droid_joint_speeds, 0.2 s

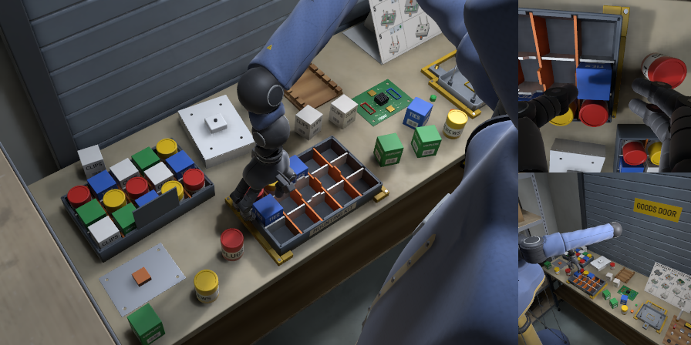R joints 89 47 -119 129 -66 -22 101, 532 -240 114, 6 -1 -100, 39 92 2, 70, tips 0 -47 177, 15 45 178, -15 46 178. Torso joints 913. Base. Camera 125 452 1268, 32 -52 -79, -85 -52 0

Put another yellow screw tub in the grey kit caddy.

[0.08, -0.34, 0.09, 0.01, -0.13, 0.18, 0.39, 0.53, 0.000, 0.000, 0.000, 0.000, 0.000, 0.000, 0.000, 0.000, 0.000, 0.000, 0.000, 0.000, 0.00]
